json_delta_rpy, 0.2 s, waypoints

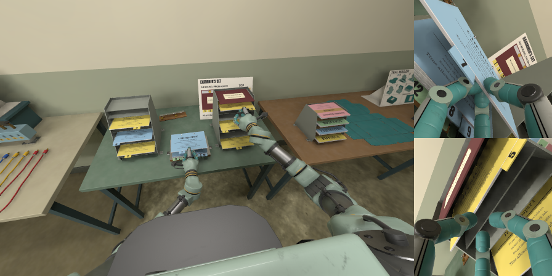R 698 -303 235, 98 0 -21, -21 0 -98, 18, tips 0 -17 146, 14 9 147, -15 8 147. L 601 7 92, 100 -1 -5, 5 1 100, 0, tips 0 9 146, 5 -4 145, -5 -4 146. Base. Head -9 47. Camera 105 -15 719, 67 -11 -73, -16 -99 0

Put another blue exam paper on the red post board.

{"right": {"position": {"x": -0.1, "y": 0.1, "z": 0.2}, "rotation": {"roll": -0.1, "pitch": 0.0, "yaw": 0.0}, "thumb": {"thumb_x": 0.0, "thumb_y": -0.1, "thumb_z": 0.0}, "index": {"index_x": 0.1, "index_y": 0.0, "index_z": 0.0}, "middle": {"middle_x": -0.3, "middle_y": 0.4, "middle_z": 0.0}}, "left": {"position": {"x": 0.1, "y": 0.3, "z": -4.3}, "rotation": {"roll": 0.1, "pitch": 3.6, "yaw": 0.5}, "grip": 0.30, "thumb": {"thumb_x": 0.0, "thumb_y": -30.1, "thumb_z": -22.4}, "index": {"index_x": -33.0, "index_y": 20.9, "index_z": -34.0}, "middle": {"middle_x": 34.0, "middle_y": 21.2, "middle_z": -36.2}}, "base": {"forward": -0.2, "left": 0.0, "turn_left": 0.0}}
